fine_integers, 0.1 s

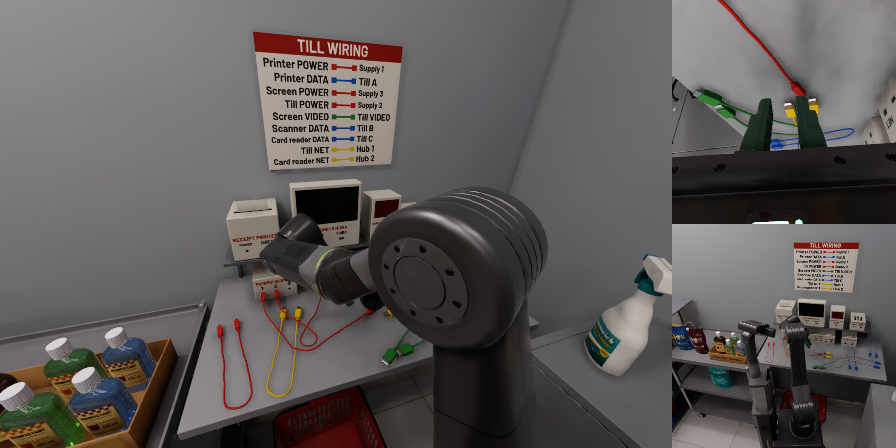R 137 466 1007, 47 -19 -86, 37 93 0, 22. Base. Head 60 24. Camera -124 82 1426, 46 79 -41, 86 -51 0
13742,46612,100707,4996,25738,-1371,2172,0,0,0,10408,4190

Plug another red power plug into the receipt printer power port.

16913,45941,98498,2084,26117,-582,2172,-1,11,0,10385,4203
